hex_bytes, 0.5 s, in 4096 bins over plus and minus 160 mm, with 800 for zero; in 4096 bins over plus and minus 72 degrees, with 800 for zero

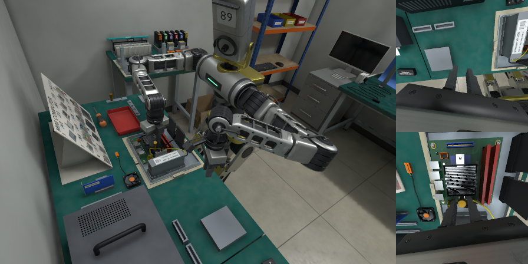R -103 685 713, 0 100 0, 73 0 69, 25. L 104 558 471, -1 100 0, -21 0 98, 21. Base. Camera 777, 8 64 76, 99 -13 0

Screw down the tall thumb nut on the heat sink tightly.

8008008007FE7FE3CCC54800800800800800800CFE800800800
